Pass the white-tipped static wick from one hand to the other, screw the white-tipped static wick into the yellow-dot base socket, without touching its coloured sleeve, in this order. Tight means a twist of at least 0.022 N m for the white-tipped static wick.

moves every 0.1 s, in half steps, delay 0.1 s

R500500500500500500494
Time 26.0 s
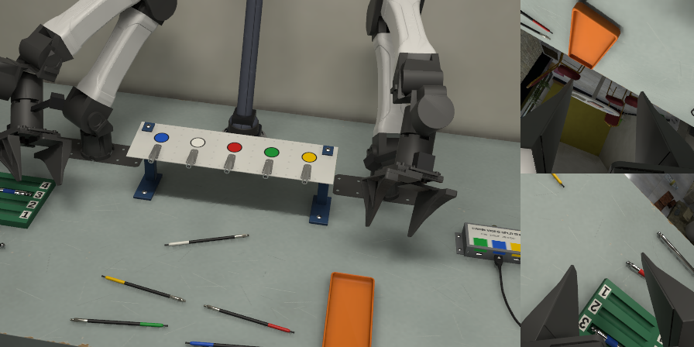C538 R408699503505563423431446451075 L560703475482569430596528503075

R505498496502498499500
R512498493504494499495
R524496485510484497500
R538494477516476495494
R552492468521468494500
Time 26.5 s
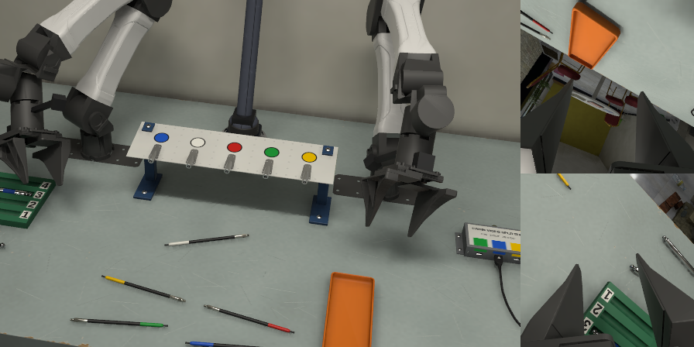C538 R411699501510566426433449446058 L560703475482569430596528503075

R560496466523464494495
R569500467526460494500
R576504469527460496494
R583508471527458499500
R585512475525458503494
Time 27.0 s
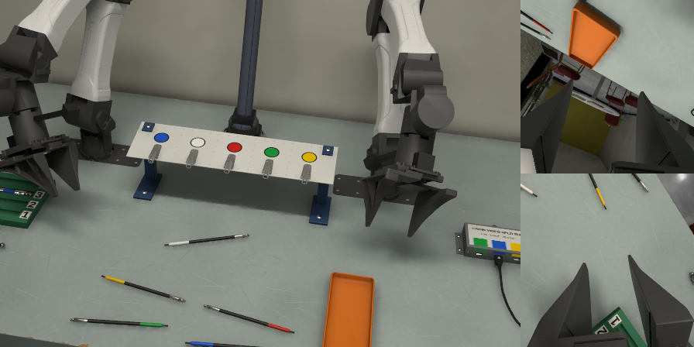C538 R426699492532578446450465421047 L560703475482569430596528503075

R589514479525458505500
R597518486526458507497
R599520492526458510500
R600522499524458511500
R599524504524458514500
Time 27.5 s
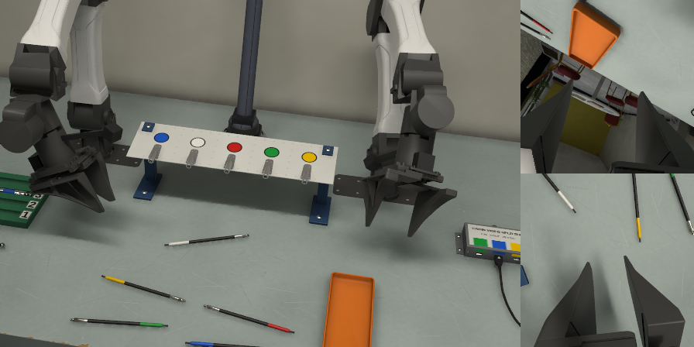C538 R444702488540586469474479406038 L560703475482569430596528503075

R601530510523458515500
R599534514521458516500
R599536520521460516500
R591532524518462516500
R578528526514468514500
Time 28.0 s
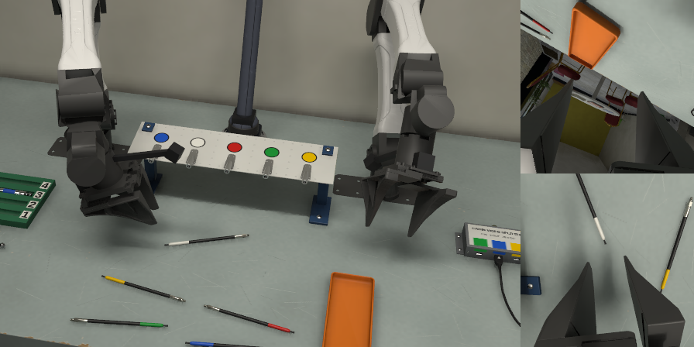C538 R465708489536593495504493400038 L560703475482569430596528503075

R559522524510476512500
R542518520508482509500
R526512513
R512506506503494503500
hold
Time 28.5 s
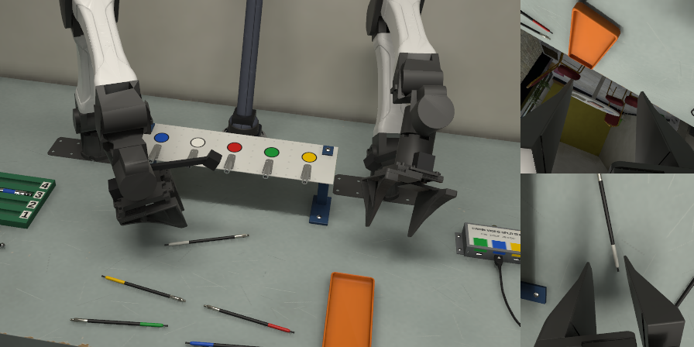C538 R476712493530595506519500402038 L560703475482569430596528503075

hold
R503502500
R508514501
R517528499500500503494
R526546500
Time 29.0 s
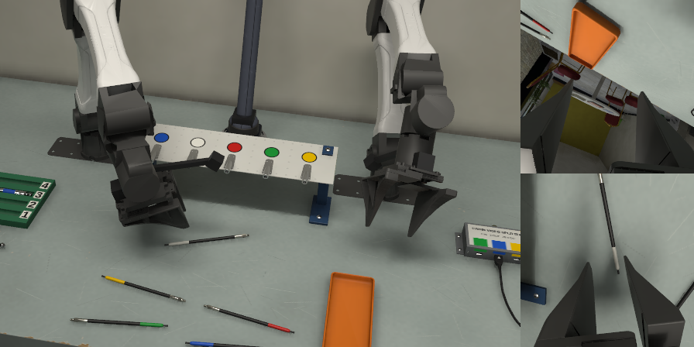C538 R477713493529595506519500402037 L560703475482569430596528503075

R531560500501500502496
R528558503501500502500
R520546502501500502496
R515532503
R511526501
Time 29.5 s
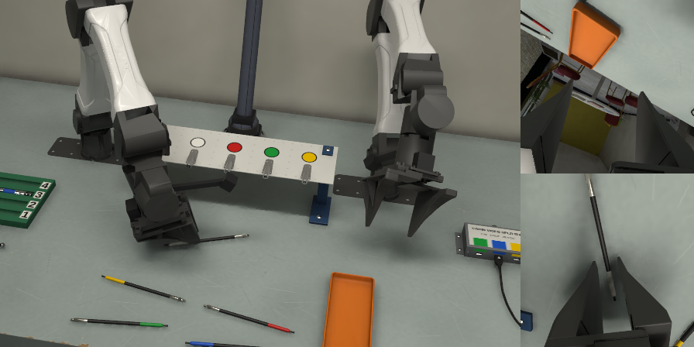C538 R482723493529596505519500402024 L560703475482569430596528503075

R510524502
R507524505
R507524505
R508530504
R508530504
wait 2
R511518507
R513508510501500502496
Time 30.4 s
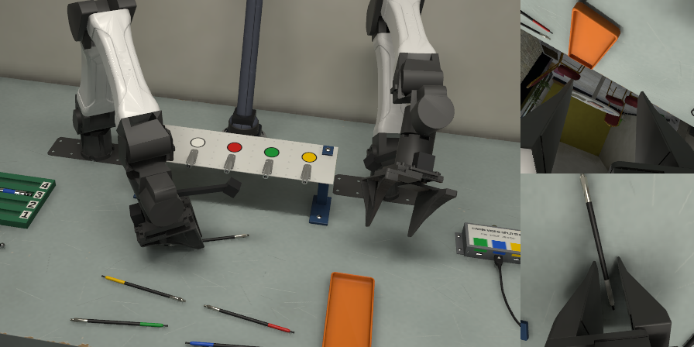C538 R484725493529596505519500402024 L560703475482569430596528503075

R516512510
R514516511
R509516508
R509516508500498500480
hold
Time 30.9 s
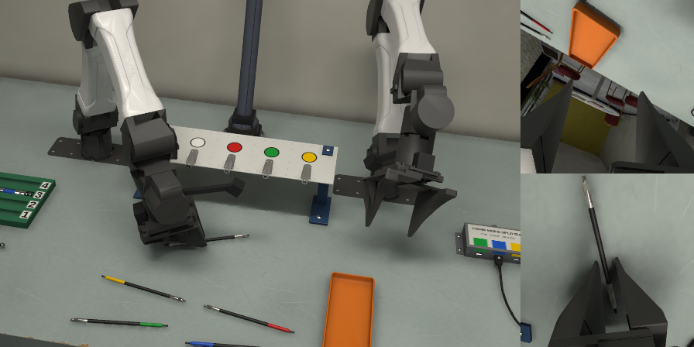C538 R486725493529596505518499402009 L560703475482569430596528503075

hold
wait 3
R504504502 L497494490500500500496
R508488491501498502500 L491488479500502500491
R513458474495490497500 L477474462506508501500
R520426461487484490500 L462462451508516501496
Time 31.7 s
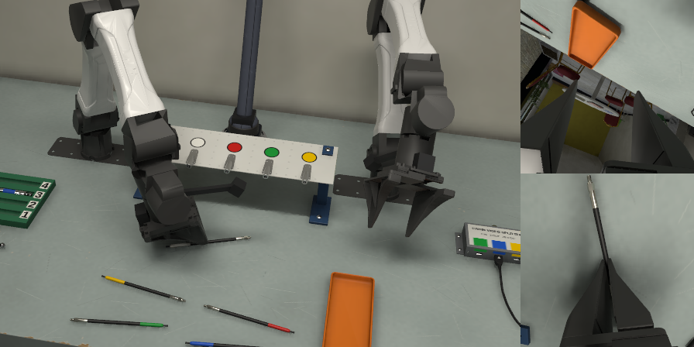C538 R486725493529596505519500402005 L560702474482570431596528503066

R526418459480476485500 L455462454513522503500
R524424463476472483500 L452470467515526503495
R523434471473470483500 L452478482518530503500
R524440475472470482500 L454480494519532505496
R525444480470470483500 L457478504519534505500
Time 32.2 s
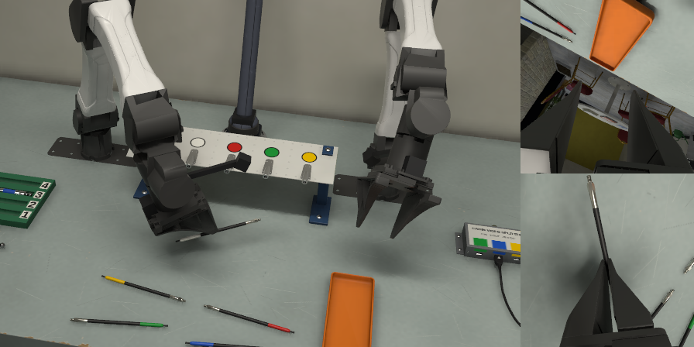C538 R491710485537593497534484408005 L551695466470575441595530490057

R525446480469470481500 L459478510519534508495
R525448480468470482500 L460476517518532509500
R527452486468468482500 L462476520519532510496
R523454487466470484500 L462474523517532512500
R522458489466470484500 L463472525516532513496
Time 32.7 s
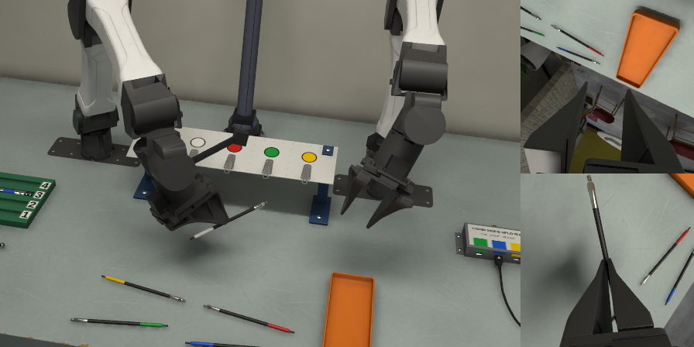C538 R496701482549586488550461423005 L542691469455580461589537473044

R525458490465470485500 L463472528515532516500
R525460493465470485500 L464470529515530516500
R525462495465470485500 L464468529517530517500
R524462498463470486500 L464466529515528519500
R523464499464472488500 L462466529516528520500
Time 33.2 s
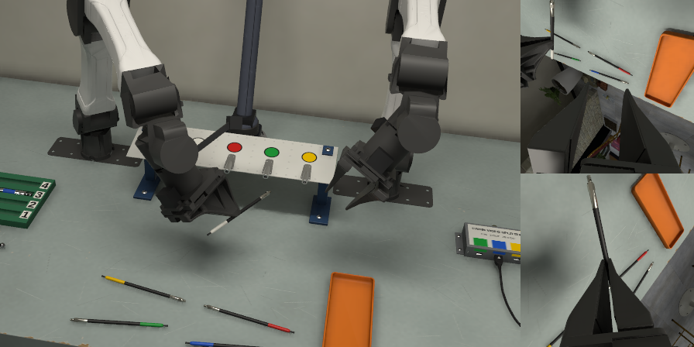C538 R501693479562575479560437451005 L534684475438577485575552458040

R523466502464472488500 L457466530515528521500
R521468501464472488500 L453468531516526523500
R520470502466474489500 L453474531516524520500
R517470502468478490500 L452484529517522517500
R514474504472480492500 L453494525513520513500
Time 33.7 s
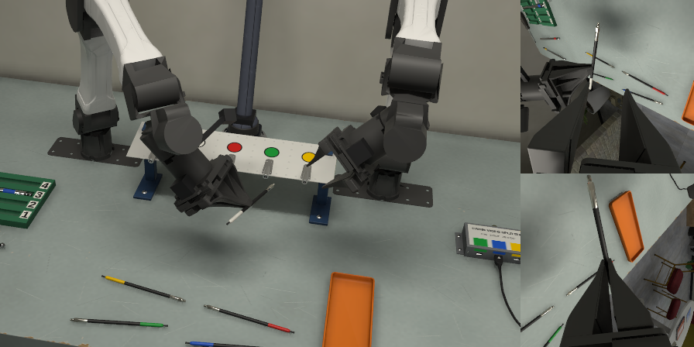C538 R505687479571565474562424479005 L526678481427568505559566453040

R510478502479486494500 L464504519509514508500
R507486502486490496500 L475506513507508505500
L485506507
hold
hold
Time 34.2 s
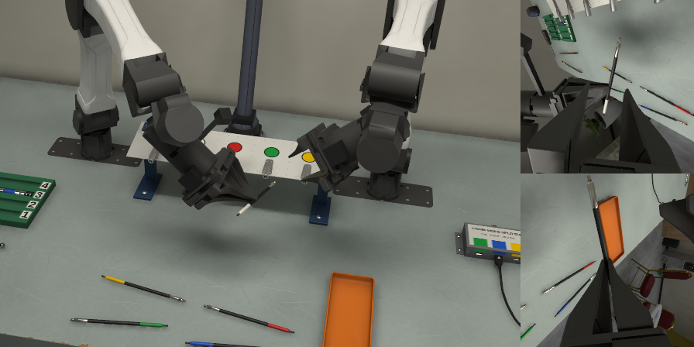C538 R507684479576559472560420495005 L519678485424563516550572452040

R502494506
L496504501
L488512502
L480520501503500500497
L467532498503498500500
L459542494504496499495
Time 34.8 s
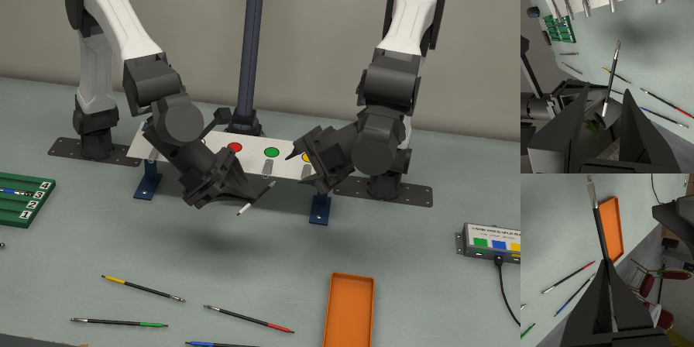C538 R507684479576559472560420495005 L517680485424563517550573453037

L452548495504496499500
L452548498504496499495
L457544501
L464538503502498499495
L474528503
